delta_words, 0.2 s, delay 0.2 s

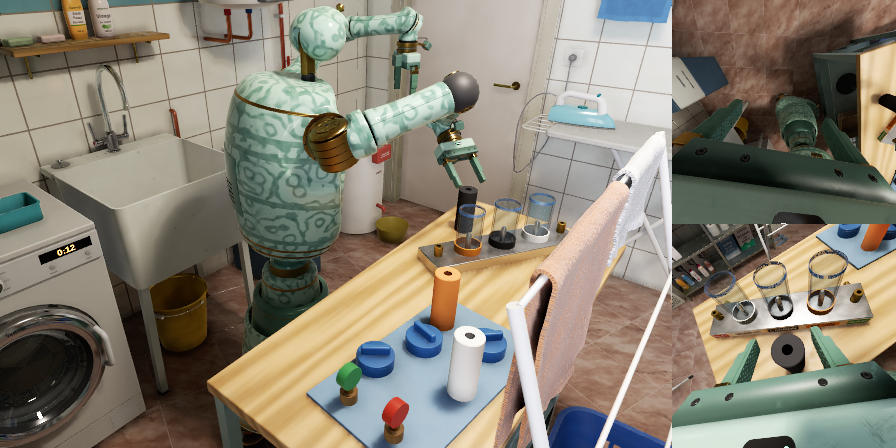R 368 532 1238, 32 64 -69, -91 0 -42, 72. L 229 371 1646, 0 100 0, 31 0 -95, 110. Base. Camera 1539, 0 47 88, 100 1 0

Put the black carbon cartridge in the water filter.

R left 1 up 1 near 1 tipaway 16 tipleft 7 L right 0
